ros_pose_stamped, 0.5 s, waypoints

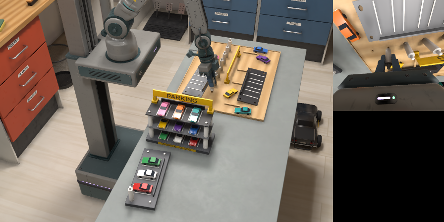R 492 10 887, 24 -4 -97, 16 99 -1, 17. Base. Camera 801 -1412 2041, -26 69 -67, 95 32 -4
pose: {position: {x: 0.4924, y: 0.0100, z: 0.8873}, orientation: {x: 0.078, y: 0.989, z: -0.013, w: 0.123}}
gripper: {position: 0.0169}
base: {forward: 0.0000, left: 0.0000, turn_left: 0.000}

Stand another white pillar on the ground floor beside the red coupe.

pose: {position: {x: 0.4865, y: -0.0520, z: 1.0056}, orientation: {x: 0.102, y: 0.987, z: -0.014, w: 0.120}}
gripper: {position: 0.0000}
